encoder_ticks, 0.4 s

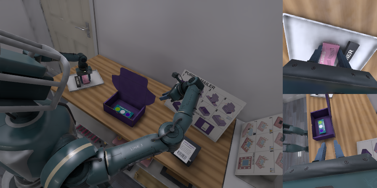R joints 99 32 -92 46 134 -92 -81, 595 -194 240, -8 64 -77, 99 13 0, 26. L joints 98 58 -120 71 102 -69 -101, 510 457 21, 0 0 -100, -94 35 0, 49. Torso joints 341. Base. Camera 3 -446 821, 61 41 -68, 64 -76 10
3178,2416,998,2571,3568,1005,1130,26,3160,2710,682,2854,3210,1261,896,49,341,0,0,2048

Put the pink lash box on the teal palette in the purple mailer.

3178,2415,998,2568,3568,1004,1130,26,3284,2727,657,2944,3214,1182,982,48,341,0,0,2048
